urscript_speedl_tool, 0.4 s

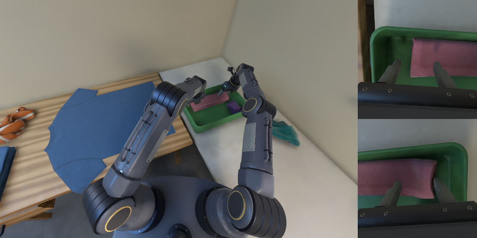R 305 670 678, -22 95 21, 91 12 40, 66. L 95 670 593, 1 96 30, 93 -12 34, 66. Base. Head 3 55. Camera 728, 0 82 57, 100 0 0

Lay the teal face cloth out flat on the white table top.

speedl(in_tool([-0.001, -0.031, -0.151, -0.05, -0.07, 0.06]), a=5) # right
rq_move(103) # right
speedl(in_tool([0.015, 0.008, -0.148, 0.02, -0.08, 0.05]), a=5) # left
rq_move(102) # left
set_base([0.000, 0.000, 0.000])
set_head([0.00, 0.00])
